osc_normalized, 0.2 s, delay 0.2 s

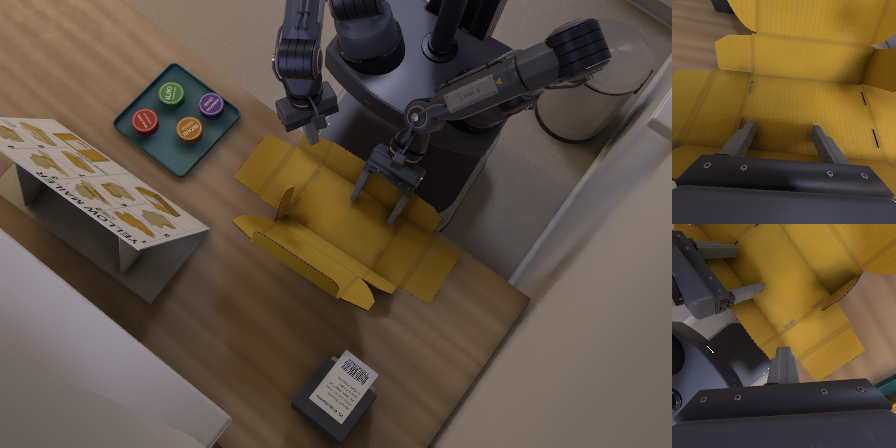R 430 -81 101, 12 23 -97, 84 -54 -3, 0. L 459 92 18, 72 -1 -69, -2 -100 0, 80. Base. Camera 1006 247 1513, -30 -13 -95, -53 85 5

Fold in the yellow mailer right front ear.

[-0.059, -0.036, -0.232, 0.015, 0.020, -0.076, 0.99, 0.000, 0.000, 0.000, 0.000, 0.000, 0.000, -0.46, 0.000, 0.000, 0.000]
